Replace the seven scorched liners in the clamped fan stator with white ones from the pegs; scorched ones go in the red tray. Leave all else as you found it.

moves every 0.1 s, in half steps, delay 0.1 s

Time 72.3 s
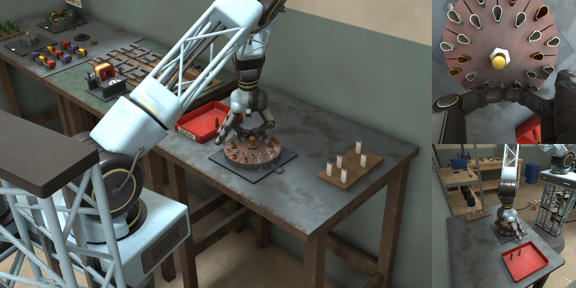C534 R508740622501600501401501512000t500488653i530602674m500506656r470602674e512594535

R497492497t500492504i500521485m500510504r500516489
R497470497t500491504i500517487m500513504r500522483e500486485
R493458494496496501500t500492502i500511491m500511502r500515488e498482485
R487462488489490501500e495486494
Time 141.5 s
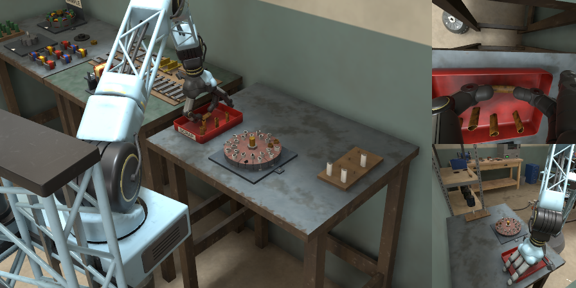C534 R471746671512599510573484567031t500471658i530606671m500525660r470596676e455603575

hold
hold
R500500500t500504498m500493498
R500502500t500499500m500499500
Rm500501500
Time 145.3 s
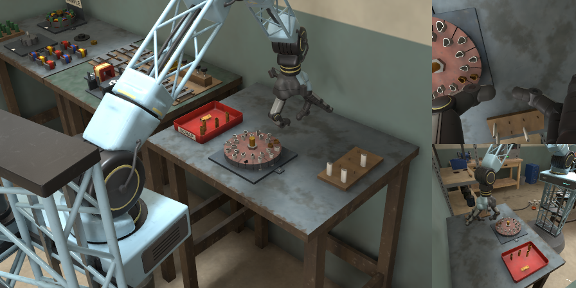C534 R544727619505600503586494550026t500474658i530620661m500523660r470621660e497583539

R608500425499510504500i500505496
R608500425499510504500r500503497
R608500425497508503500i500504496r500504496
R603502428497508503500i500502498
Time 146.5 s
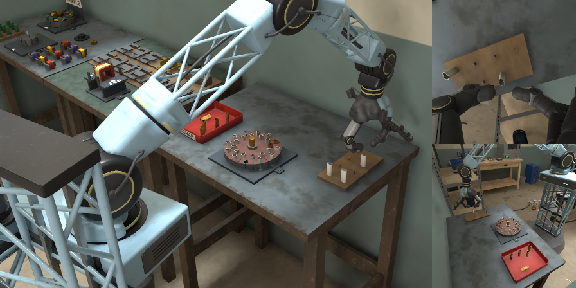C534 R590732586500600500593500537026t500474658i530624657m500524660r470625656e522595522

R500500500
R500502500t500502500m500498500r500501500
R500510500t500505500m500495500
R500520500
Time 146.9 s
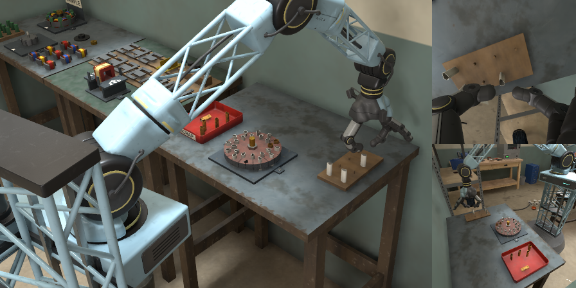C534 R591732586500600500593500537026t500474658i530624657m500523660r470625656e521595522

R500526500500498500500t500504500m500495500
R500526500t500503500m500495500
R500520500t500503500m500495500e509512497
R500512500t500504500m500495500
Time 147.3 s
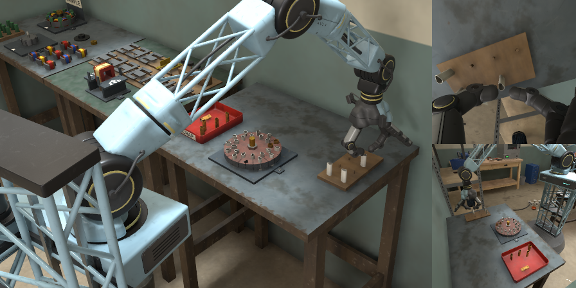C534 R591737586500600500593500538015t500479658i530624657m500517660r470625657e523598523

R500504500t500504500m500495500
Rt500504500m500495500
Rt500504500m500495500
Rt500505499m500495500
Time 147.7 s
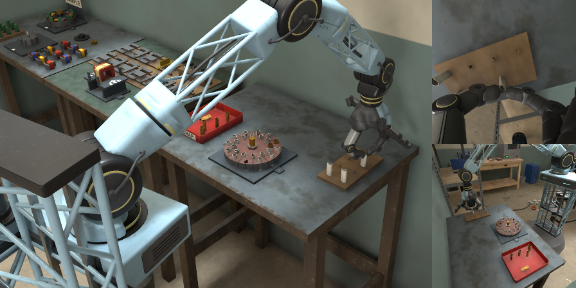C534 R591739586500600500592500538005t500483658i530624657m500512660r470625657e524599522

Rt500501498i500499500m500497498r500499501
Rt500503497i500495504m500494496r500497503
R500496500t500505497i500493506m500491495r500494505
R500486500t500506497r500493506
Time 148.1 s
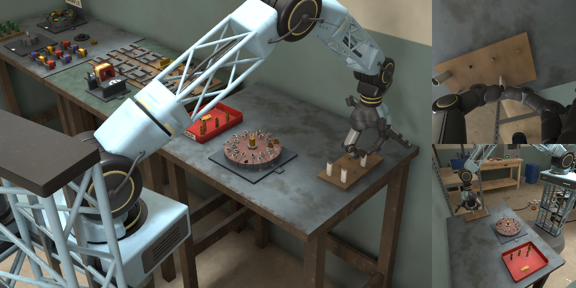C534 R591739586500600500592500538004t500483658i530622658m500510661r470624658e524599522

R500470500i500492506m500491495r500494505
R498458499t500507496i500492506m500490494r500493505
R485448500500504500500i500492505m500489494
R468446501498510499500i500492505m500488493r500495504
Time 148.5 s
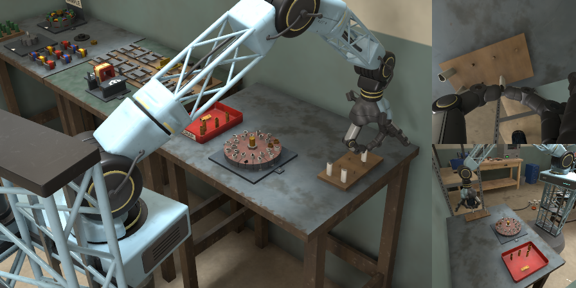C534 R591733586500600500592500538004t500483658i530614666m500510661r470616664e522595521

R439458503496520499500t500508496i500493504m500487493r500493504
R409478504494528498500i500492505m500487492
R388494504492536500500t500509495i500492504m500486492r500496502
R375498507492540500500i500493504m500485491r500493504
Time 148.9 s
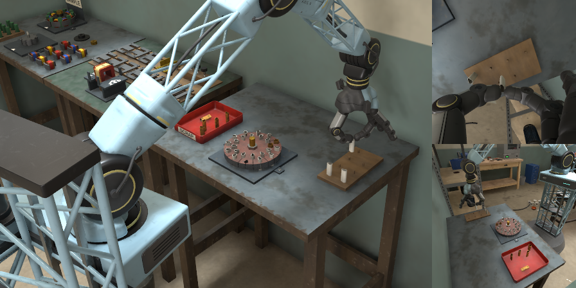C534 R578725586501600498597499525003t500483659i530605671m500510661r470607670e512584523

R371500506490540499500i500494503r500492505
R371500506490540499500
R371500506489542501500e430470531
R373500506491542503500e434474526
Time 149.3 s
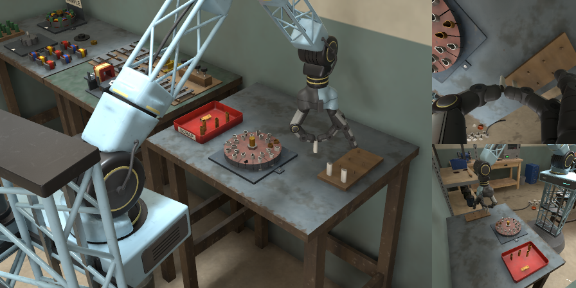C534 R551724587501600492600499495003t500483659i530597675m500510661r470600674e495574532

R374500504491540503500e433478528
R373500506491540503500i500498501r500499500e434480526
R379500506491538503500e441482522
R393502504493534504500
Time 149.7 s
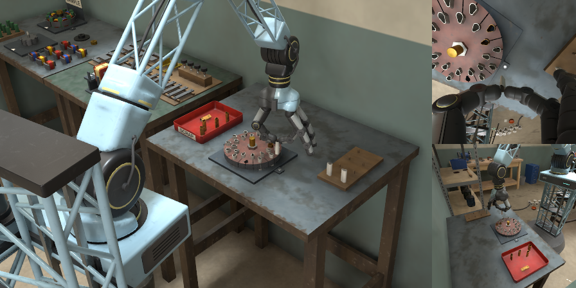C534 R523724589496599486593499464003t500483659i530596676m500510661r470598675e480568537

R418506503494526505500r500498501
R447510503497518503500
R477518501
R494526500499502502500
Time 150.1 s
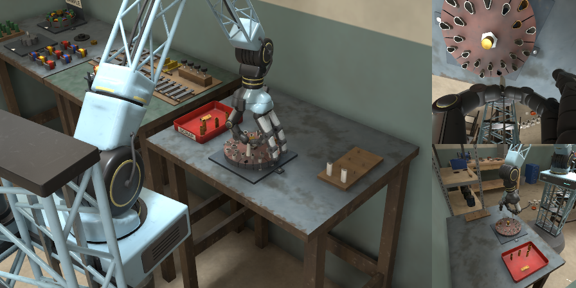C534 R505725589491598483584498446003t500483659i530595676m500510661r470596676e472566541

R500524500
R500516500
hold
hold
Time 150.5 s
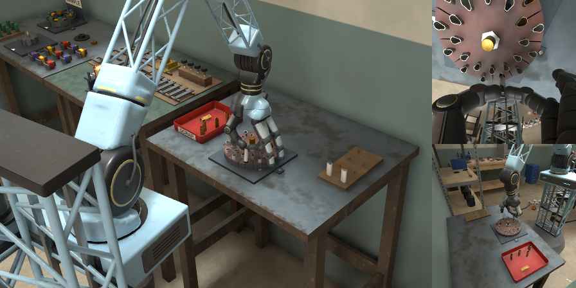C534 R504730589490598483583499445003t500483659i530595676m500510661r470596676e473569543

hold
R499502502495504494500
R497506503491508489500
R495506503492506491500
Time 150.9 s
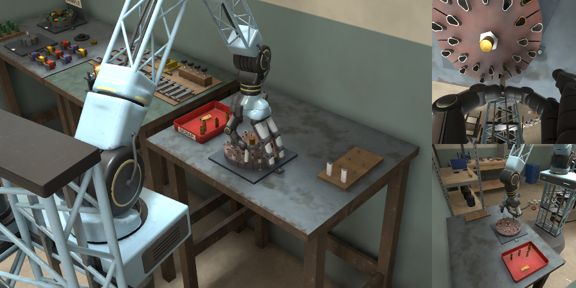C534 R504731590492598481582496443003t500483659i530595676m500510661r470596676e472569544

R498506499
R502504501
R501502504
R500500506
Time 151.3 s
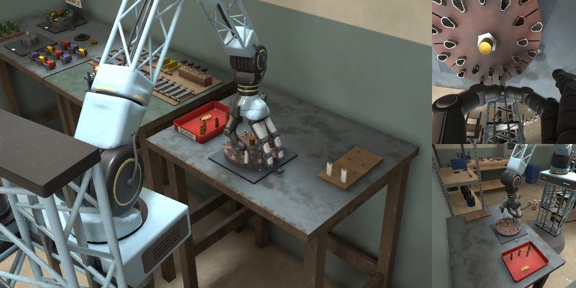C534 R504732590494598479581492442003t500483659i530595676m500510661r470596676e469571547

R503500503504500499500
R500500500509500497500
R495500496512500495500
R497500495514500496500
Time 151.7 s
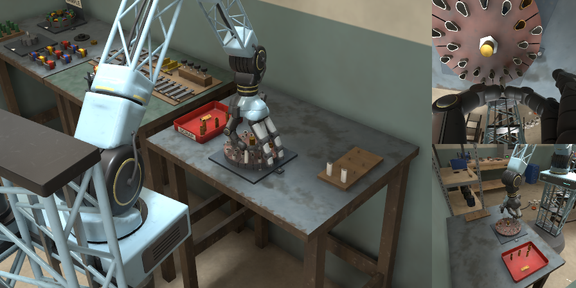C534 R504732591496598483581493441003t500483659i530595676m500510661r470596676e469570546

R502500492514500496500
R500502492513500498500
R495504494513500498500
R495508494511500497500
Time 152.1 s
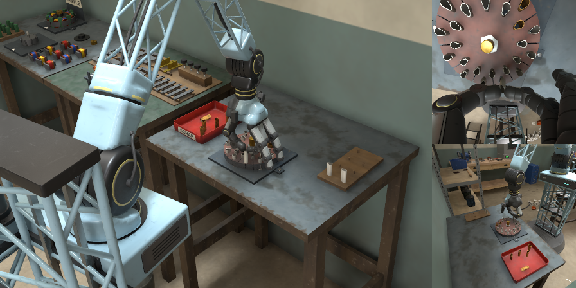C534 R504732590498600493581497441003t500483659i530595676m500510661r470596676e469566542

R498510493509500497500
R498510493
hold
hold
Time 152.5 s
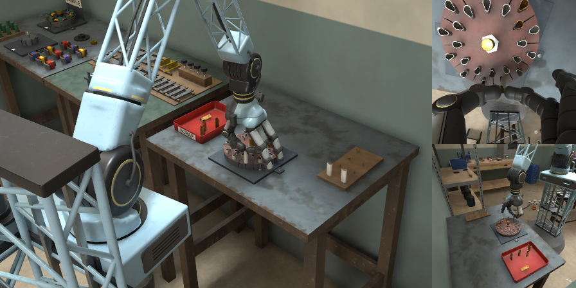C534 R504732589501600499581499441004t500483658i530595676m500510660r470596676e469564540

R501504498500500500500
R501498498
R500496500
R500494500
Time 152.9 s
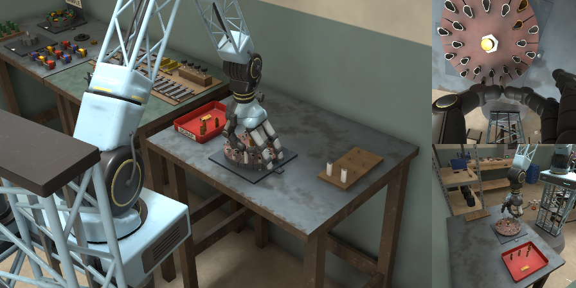C534 R504732589501600499581499441003t500483659i530595676m500510661r470596676e469564539

R501494502495498503500
R501496502490496505500
R501498502488494507500
R501498502486494506500
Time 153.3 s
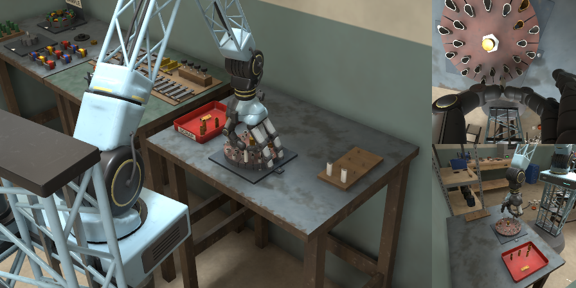C534 R504731589498600494582498443003t500483659i530595676m500510661r470596676e469564540

R501500502488494505500
R501500502493496504500
R500498500497498503500
hold
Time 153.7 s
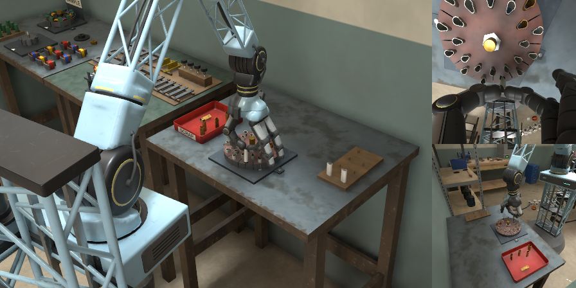C534 R504730590495599487584497446003t500483659i530595676m500510661r470596676e470567543

hold
hold
R499504502
R499508502
R499508502
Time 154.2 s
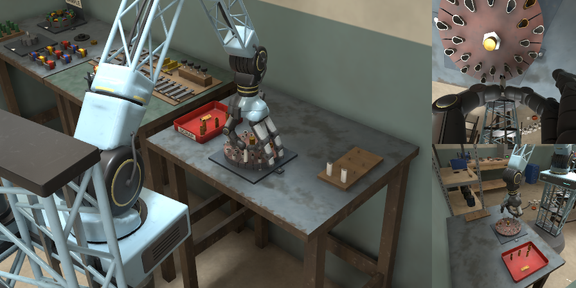C534 R504730590494599487584497446003t500483659i530595676m500510661r470596676e471567543

R501506502
R501504502m500485490r500499500
R503502505
R503500505502500499500
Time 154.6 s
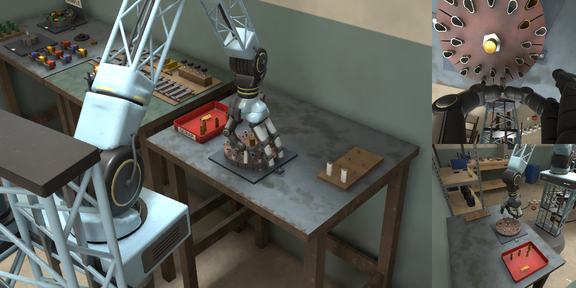C534 R504732590494599487584497446003t500483659i530595676m500510661r470595676e471568544

R503500503505500497500
R498500499507500496500
R495500496511500497500
R497500495514500496500
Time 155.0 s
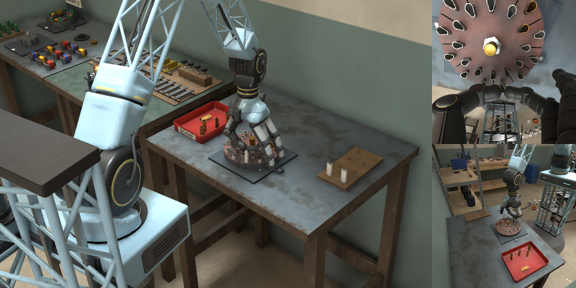C534 R504732591496599490584498446003t500483659i530595676m500510661r470594676e471568543

R502500492514500496500
R498502493514498496500
R495502494514500496500
R497504495511500497500
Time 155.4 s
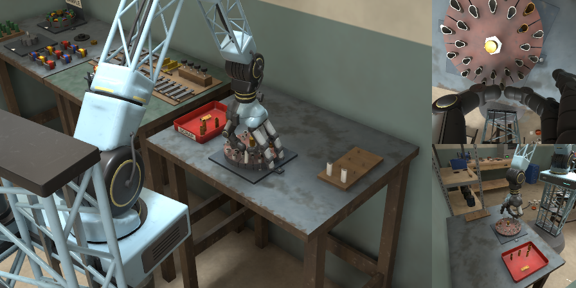C534 R504732590499600500584500446003t500483659i530595676m500510660r470594676e471564539

R498506493509500498500
hold
R501506496502500499500
hold
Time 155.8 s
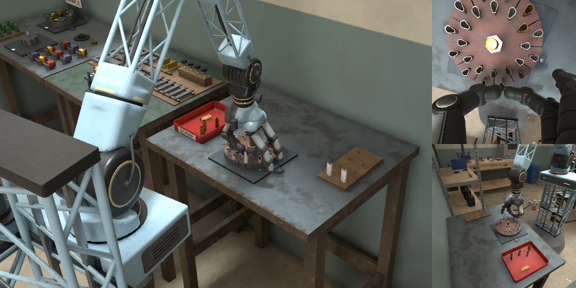C534 R503733589501600506584503446003t500483659i530595676m500510660r470594676e472563536

hold
R500504500t500507497m500488493
R500500500t500502499m500496498
R500492500t500499500m500501500
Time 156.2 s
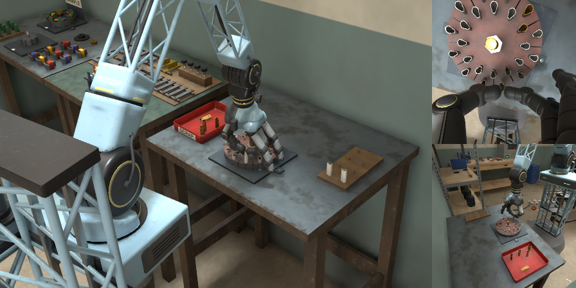C534 R503733589502600507584502447003t500483659i530595676m500510660r470594676e472562536

R501484498498496501500
R502484501496482501500t500499500m500502500
R504490501491470502500t500496500i500514493m500506500r500514493
R503496503491466502500t500497499i500519489m500506500r500520489
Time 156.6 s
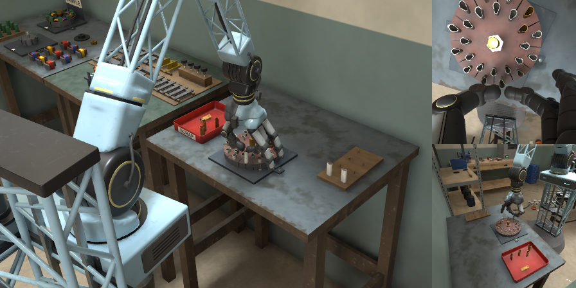C534 R504730589501600506587502451005t500482659i530595676m500511660r470594676e472561534

R501500502492470500500t500498499i500522486m500505500r500523486e510506501
R500500500496482499500t500500499i500515490
R500500500i500511491r500510492
Ri500506495r500506495
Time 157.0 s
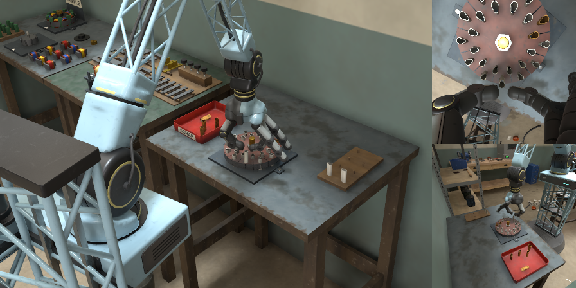C534 R504730589500600500595500470013t500480658i530618663m500517660r470618663e474563535

Ri500505496r500504496
Rt500502501m500498500r500503497
R501504502t500505501i500503497m500495500
R503506505t500505500m500495500r500503497
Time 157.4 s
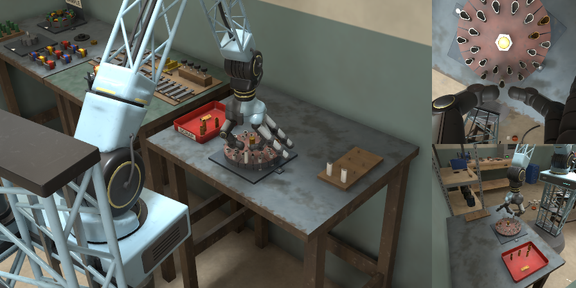C534 R504730589500600500596500470013t500480658i530623659m500517660r470622660e474563535

R503508505t500505500m500495500
R501506502t500504500m500495500
R499508502t500504500m500495500
R500510500t500504500m500496500
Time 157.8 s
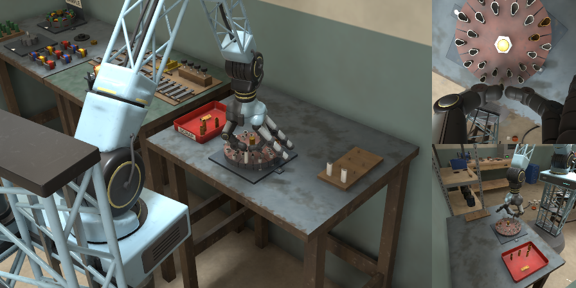C534 R504731590500600500595500470001t500486658i530621660m500511660r470621660e475564536

R499510498t500504500
R497510495t500499500m500497499
R498510493t500501499i500501499m500494497r500501499
R498510493t500503498i500496503m500491496r500497503
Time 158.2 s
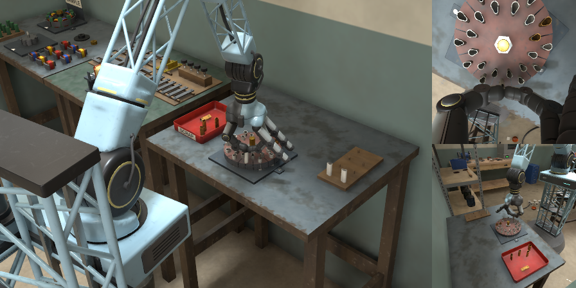C534 R504732590500600500595500470000t500489657i530621660m500509660r470621660e475564536

R497508495i500493506m500492496r500493505
Ri500493506r500492506
Ri500495504r500492506
Ri500495503r500492505
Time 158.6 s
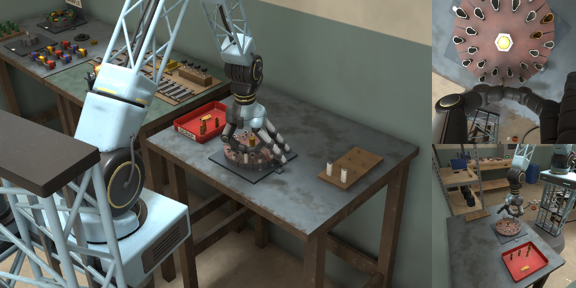C534 R504733589500600500595500470000t500489656i530614666m500507659r470614666e475564536

R501508498i500497502
R499514498i500498501r500497502
R499520498i500495503r500494503
R499528498i500496503
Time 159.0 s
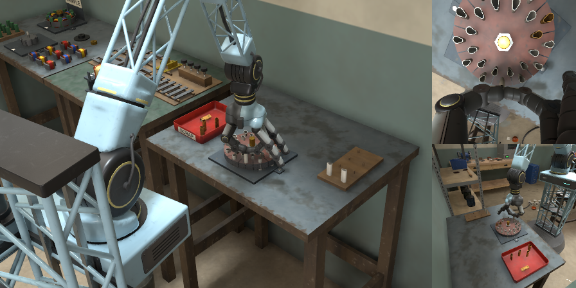C534 R504733589500600500595500470000t500489656i530609670m500507658r470606671e475564536

R501534498i500496502m500493498r500496502
R501540498i500498501r500496502
R501540498i500500499r500496502
R499540498i500498501
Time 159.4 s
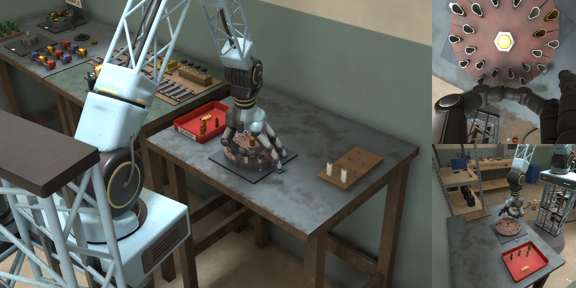C534 R504736589500600501596500470000t500489655i530603673m500507657r470601674e476567538

R499538498i500496502r500497501
R499534498i500495503
R499536496r500498501
hold
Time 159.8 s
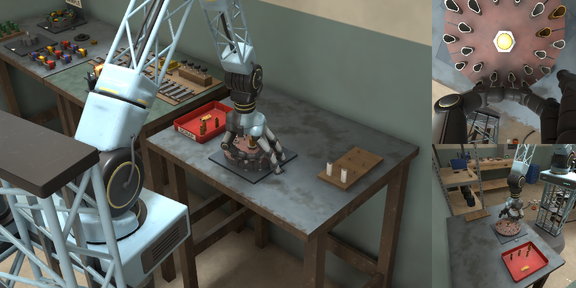C534 R504739589500600501596500470000t500489653i530600674m500507656r470596676e477568540

R499534496i500499500
Rr500499500
hold
Ri500499500m500493501
R499526496t500499504i500506497m500498502r500508496
R499514496t500494505i500517490m500506504r500520489
R499490496t500490505i500523485m500512504r500520488
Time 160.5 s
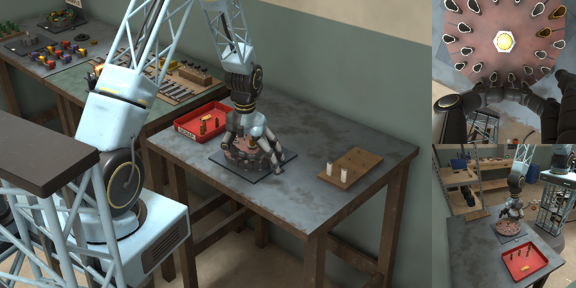C534 R504739589500600501595500470000t500489653i530601674m500507656r470598674e477568540

R501466498498500501500t500489505i500520486m500512504r500516489
R508452509494500500500i500512490r500514489
R521456521489500503500t500496501
R541478544479500506500i500503497
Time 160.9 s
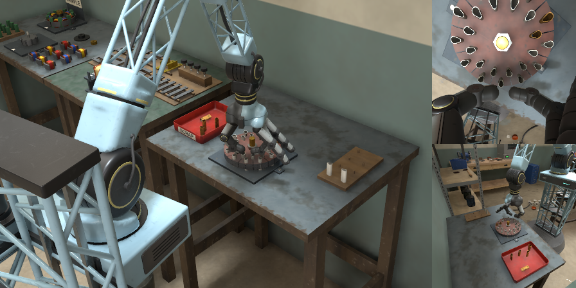C534 R505732590499600498595500470016t500479658i530622659m500519660r470621660e475565537

R562494560471500508500i500503497
R567502568468500509500i500503497e538586568
R564504565470500510500i500503497e541594564
R554510549475500507500i500503497e534588556
